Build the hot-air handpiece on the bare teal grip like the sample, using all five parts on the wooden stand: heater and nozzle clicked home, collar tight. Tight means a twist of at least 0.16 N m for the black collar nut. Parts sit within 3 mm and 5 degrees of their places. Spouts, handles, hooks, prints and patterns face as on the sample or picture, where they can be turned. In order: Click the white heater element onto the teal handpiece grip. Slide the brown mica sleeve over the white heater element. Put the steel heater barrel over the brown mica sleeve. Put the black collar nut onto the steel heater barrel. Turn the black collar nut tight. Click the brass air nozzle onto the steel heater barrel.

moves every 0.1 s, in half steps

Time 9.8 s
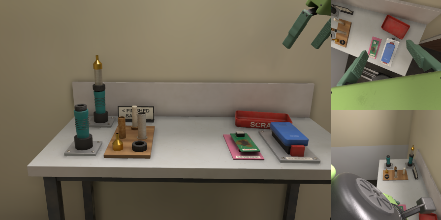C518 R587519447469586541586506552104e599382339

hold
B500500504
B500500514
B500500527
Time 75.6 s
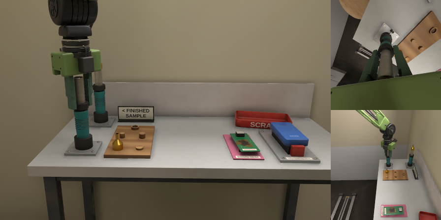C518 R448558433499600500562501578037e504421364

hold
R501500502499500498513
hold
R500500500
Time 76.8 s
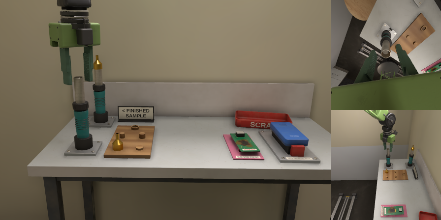C518 R448540433496600502563501577050e510413358

R504456500510516526500
R512476501512518530500
R520484499513522527484
R531496496512526525500
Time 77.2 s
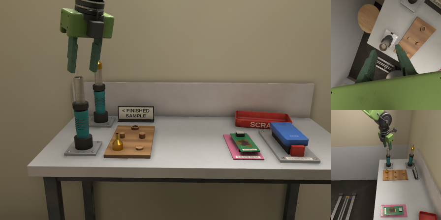C518 R451535433477596513574509567042e519404352

R541510493511528523500
R544526494512530521500
R543538497512530516500
R539548499515532513500
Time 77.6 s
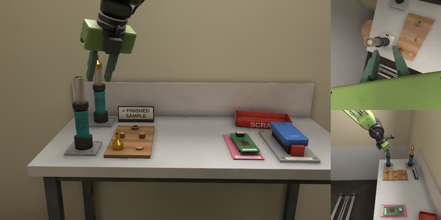C518 R459540432468591526584515552034e526400349

R535554499518532509500
R531560500518532505500
R529562504521532501500
R524564504521532498500
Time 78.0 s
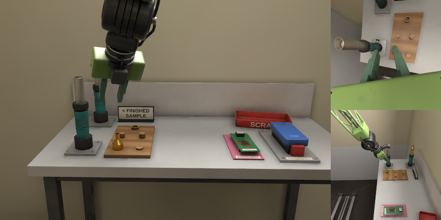C518 R467554433474584548595512530034e522403351

R520562504522530494500
R514554506524528490500
R512546506523526489500
R506540504515518490500
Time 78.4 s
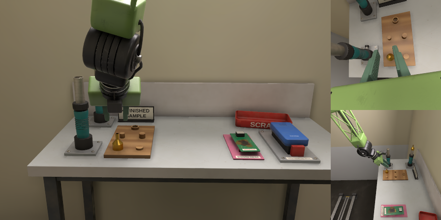C518 R470564434489576564599504513034e509412355

R504534503508508494500
R502520499503502496500
hold
hold
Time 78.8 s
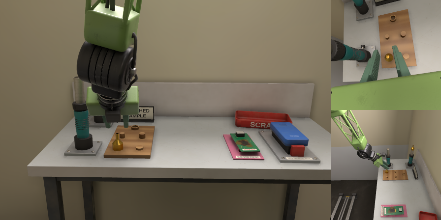C518 R470569434494574567600500509034e505416357

hold
R499518503
R499534503
R499538503
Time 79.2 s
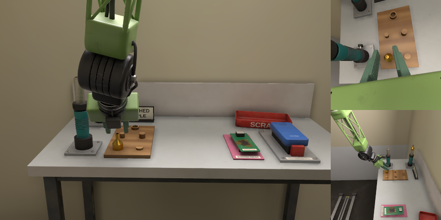C518 R470574434494574567600500509034e503418359

R500526500
R499514498
hold
R500500500
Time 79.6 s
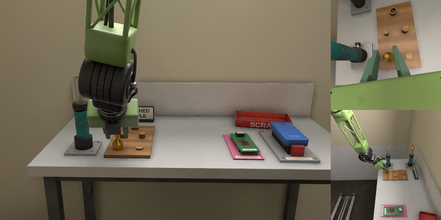C518 R470576434494574567600500509034e501421361

R500500500500500500466
hold
R500500500
hold
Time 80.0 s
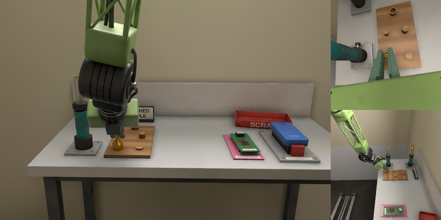C518 R470577434494574567600500509008e501421361

hold
hold
hold
hold
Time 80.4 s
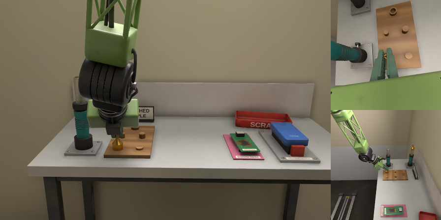C518 R470577434494574567600500509007e501421361

R500470500
R500438500
R499412498
R494404501
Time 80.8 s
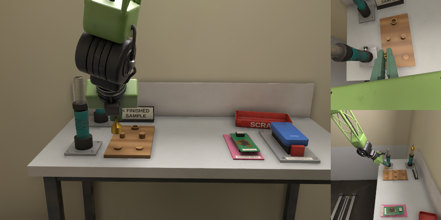C518 R470563434494574567600500509007e506413355

R490398503
R484396503
R476400505
R465404506
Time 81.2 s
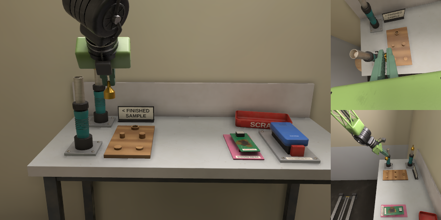C518 R466540435494574567600500509007e515401343

R453412509
R443422510
R435444512
R433468513
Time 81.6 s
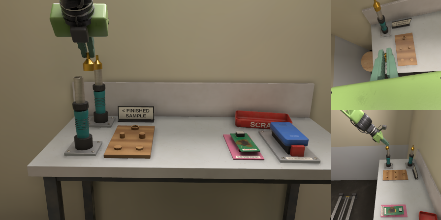C518 R453525437494574567600500509007e516397336

R452498510
R476514505
R492514502
hold
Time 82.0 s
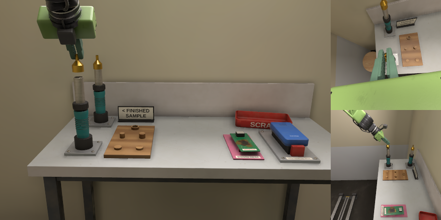C518 R447527438494574567600500509007e511400337

R500500500
hold
R500502500
R500510500
R498520501
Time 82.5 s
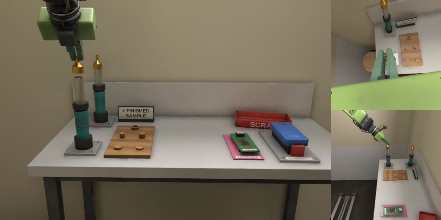C518 R447529438494574567600500509007e511400338

R498522501
R500514500
R502506499
hold
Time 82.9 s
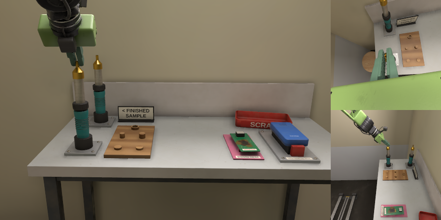C518 R447531438494574567600500509007e510402339

hold
hold
R500510500
R500518500
R500520500
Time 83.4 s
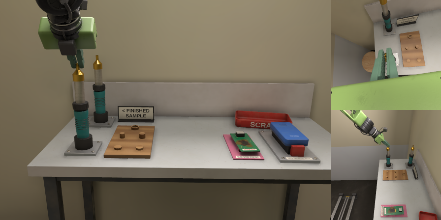C518 R447533438493574567600500509007e509402340

R501518502
R501522502
R499526503
hold
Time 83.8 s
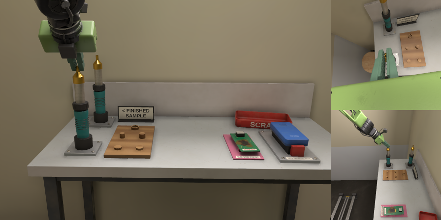C518 R447534438493574567600500509007e508403341

hold
R501508502
R500500500
R500498500
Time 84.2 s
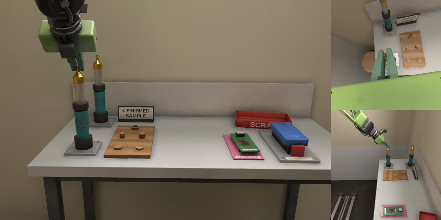C518 R447534438494574567600500509007e508403340

hold
hold
R500498500500500500516
hold
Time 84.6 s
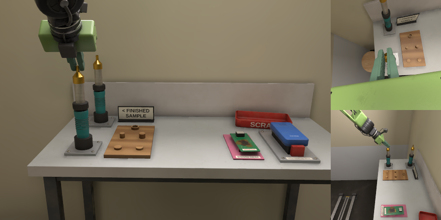C518 R447534439494574567600500509013e508403341

hold
hold
R500492500500500500540
R499476498500500500540
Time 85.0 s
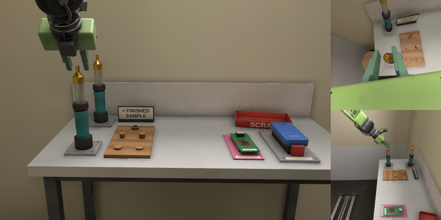C518 R447533439494574567600500509030e509403340

R502462490500500500540
R503456479
R504450471
R502446468
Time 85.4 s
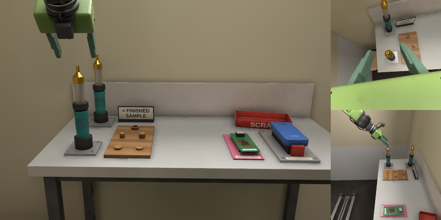C518 R448522434494574567600500509070e513397334

R503450470
R502462477
R501478488
R500492496
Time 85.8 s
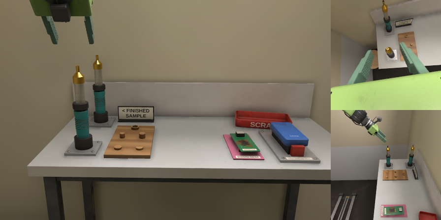C518 R448515429494574567600500509070e517393328

hold
hold
hold
hold
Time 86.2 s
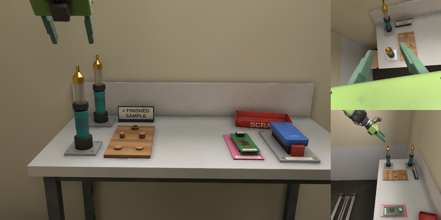C518 R448515429494574567600500509070e517393328

hold
hold
hold
hold
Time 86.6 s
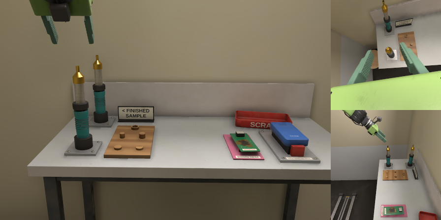C518 R448515429494574567600500509070e517393328

done
